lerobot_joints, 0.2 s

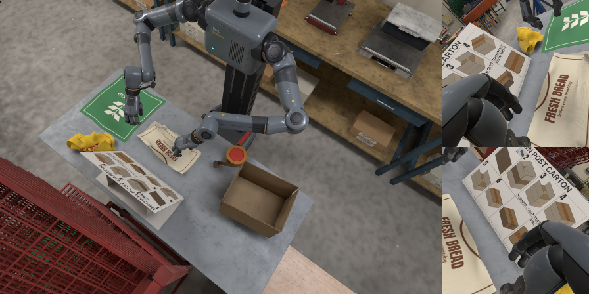R joints 22 62 -36 118 48 -57 27, 558 -206 173, -1 1 -100, 90 43 0, 35, tips 17 21 124, 26 72 125, 6 72 124, -15 73 121. L joints 52 61 -68 116 55 -47 27, 550 77 174, 0 1 -100, -70 72 1, 35, tips 17 -21 123, 26 -72 125, 6 -72 125, -15 -73 121. Torso joints 737. Base. Camera 907 447 1299, -37 -19 -91, -58 81 7
{"right_j1.pos": 22.2, "right_j2.pos": 62.0, "right_j3.pos": -35.9, "right_j4.pos": 118.2, "right_j5.pos": 47.5, "right_j6.pos": -57.5, "right_j7.pos": 26.9, "right_grip.pos": 37, "right_thumb_x.pos": 16.7, "right_thumb_y.pos": 20.7, "right_thumb_z.pos": 123.7, "right_index_x.pos": 25.8, "right_index_y.pos": 72.4, "right_index_z.pos": 124.9, "right_middle_x.pos": 5.6, "right_middle_y.pos": 72.2, "right_middle_z.pos": 124.4, "right_ring_x.pos": -14.9, "right_ring_y.pos": 72.6, "right_ring_z.pos": 121.3, "left_j1.pos": 52.4, "left_j2.pos": 61.3, "left_j3.pos": -68.1, "left_j4.pos": 116.3, "left_j5.pos": 55.2, "left_j6.pos": -46.6, "left_j7.pos": 26.9, "left_grip.pos": 37, "left_thumb_x.pos": 17.0, "left_thumb_y.pos": -20.8, "left_thumb_z.pos": 123.3, "left_index_x.pos": 25.8, "left_index_y.pos": -72.4, "left_index_z.pos": 124.5, "left_middle_x.pos": 5.6, "left_middle_y.pos": -72.4, "left_middle_z.pos": 124.6, "left_ring_x.pos": -14.9, "left_ring_y.pos": -72.8, "left_ring_z.pos": 120.7, "t1.pos": 737.2, "forward.pos": 0.0, "left.pos": 0.0, "turn_left.pos": 0.0}

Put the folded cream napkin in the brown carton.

{"right_j1.pos": 19.6, "right_j2.pos": 64.4, "right_j3.pos": -34.1, "right_j4.pos": 119.4, "right_j5.pos": 48.9, "right_j6.pos": -55.9, "right_j7.pos": 26.0, "right_grip.pos": 46, "right_thumb_x.pos": 16.7, "right_thumb_y.pos": 15.2, "right_thumb_z.pos": 123.7, "right_index_x.pos": 26.3, "right_index_y.pos": 78.4, "right_index_z.pos": 124.9, "right_middle_x.pos": 5.6, "right_middle_y.pos": 78.7, "right_middle_z.pos": 124.4, "right_ring_x.pos": -15.4, "right_ring_y.pos": 78.6, "right_ring_z.pos": 121.3, "left_j1.pos": 52.8, "left_j2.pos": 60.4, "left_j3.pos": -68.6, "left_j4.pos": 115.8, "left_j5.pos": 55.8, "left_j6.pos": -46.2, "left_j7.pos": 25.2, "left_grip.pos": 48, "left_thumb_x.pos": 17.0, "left_thumb_y.pos": -14.8, "left_thumb_z.pos": 123.3, "left_index_x.pos": 26.9, "left_index_y.pos": -79.4, "left_index_z.pos": 124.5, "left_middle_x.pos": 5.6, "left_middle_y.pos": -79.4, "left_middle_z.pos": 124.6, "left_ring_x.pos": -15.4, "left_ring_y.pos": -78.8, "left_ring_z.pos": 120.7, "t1.pos": 737.1, "forward.pos": -0.2, "left.pos": 0.0, "turn_left.pos": 0.0}
